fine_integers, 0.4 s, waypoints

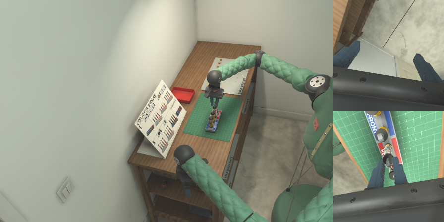R 642 -380 138, 0 0 -100, 92 -40 0, 19. L 821 257 231, 0 0 -100, 0 100 0, 110. Base. Camera 755 1018 1395, 10 -73 -67, -99 -3 -12
64245,-37994,13794,26234,17213,44,1879,82115,25711,23060,2,-31402,-40,11000,0,0,0

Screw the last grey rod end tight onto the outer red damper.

64094,-38225,14617,26134,17414,38,3008,82130,25725,23045,3,-31411,-23,11000,2,1,3
